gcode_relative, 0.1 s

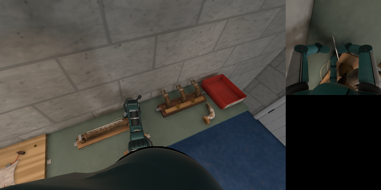R 506 234 11, 2 1 -100, -82 -57 -2, 23, tips 0 -20 136, 17 10 136, -17 10 136. Base. Head 17 54. Camera 100 22 860, 56 17 -81, 30 -96 0

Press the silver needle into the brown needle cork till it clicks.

G91 G1 X0.2 Y-0.1 Z-2.5 A0.0 B0.0 C0.0 S22.8
